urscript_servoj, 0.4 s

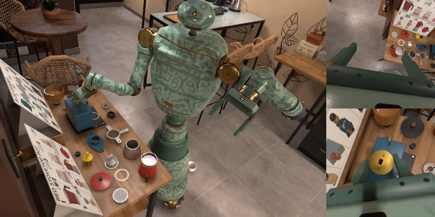R joints 18 1 12 112 10 -134 -80, 411 -437 185, 10 -61 -78, -99 -17 1, 59. L joints 9 79 31 136 123 -103 -119, 378 342 463, 62 -22 -75, -29 -96 4, 110. Torso joints 418. Base. Camera 1052 425 1005, -69 -35 -63, -54 83 14
servoj([0.3104, 0.0170, 0.2097, 1.9525, 0.1814, -2.3328, -1.3999]) # right
rq_move(118) # right
servoj([0.1612, 1.3795, 0.5341, 2.3727, 2.1490, -1.8032, -2.0841]) # left
rq_move(0) # left
set_torso([0.418])
set_base([0.000, 0.000, 0.0000])

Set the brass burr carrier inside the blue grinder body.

servoj([0.2696, 0.0313, 0.1859, 1.9198, 0.1683, -2.2700, -1.3719]) # right
rq_move(141) # right
servoj([0.1607, 1.3781, 0.5352, 2.3726, 2.1494, -1.8048, -2.0842]) # left
set_base([0.000, 0.000, -0.0002])
